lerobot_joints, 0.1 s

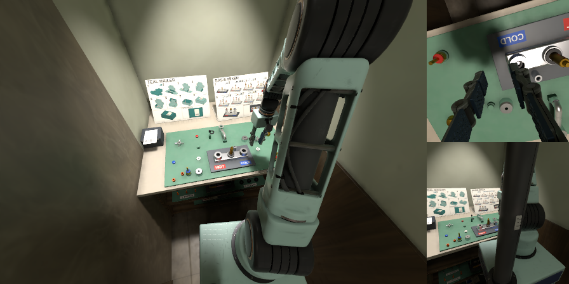R joints 8 24 -10 111 5 46 -28, 459 -125 171, 0 0 -100, -12 99 0, 37. Torso joints 400. Base. Camera -2 129 713, 66 -5 -75, -8 -100 0
{"j1.pos": 8.0, "j2.pos": 23.5, "j3.pos": -9.9, "j4.pos": 111.2, "j5.pos": 5.5, "j6.pos": 45.8, "j7.pos": -27.8, "grip.pos": 26, "t1.pos": 399.5, "forward.pos": 0.0, "left.pos": 0.0, "turn_left.pos": 0.0}

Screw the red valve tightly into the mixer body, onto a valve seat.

{"j1.pos": 14.0, "j2.pos": 26.2, "j3.pos": -10.4, "j4.pos": 108.9, "j5.pos": 6.2, "j6.pos": 45.4, "j7.pos": -34.6, "grip.pos": 26, "t1.pos": 399.5, "forward.pos": 0.0, "left.pos": 0.0, "turn_left.pos": 0.0}
